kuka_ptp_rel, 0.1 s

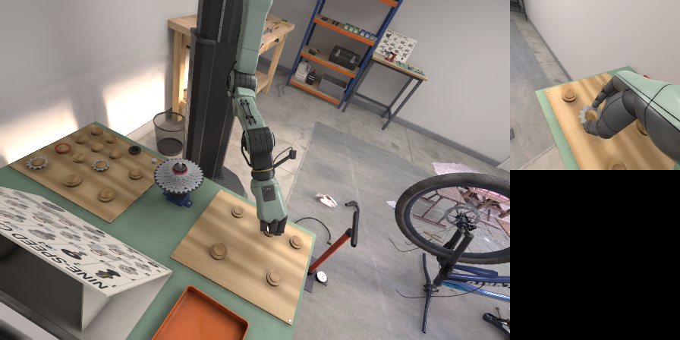R joints 17 9 91 16 -63 0, 643 -78 53, 7 27 -96, 97 -25 0, 21, tips 20 27 149, 20 82 150, 8 52 85, -13 49 76. Torso joints 754. Base. Camera 900 -448 637, -56 48 -68, 43 87 26

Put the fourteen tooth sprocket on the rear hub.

PTP_REL {A1 0.32, A2 -0.30, A3 1.12, A4 -0.04, A5 -0.71, A6 0.51}
GRIP(6.1)
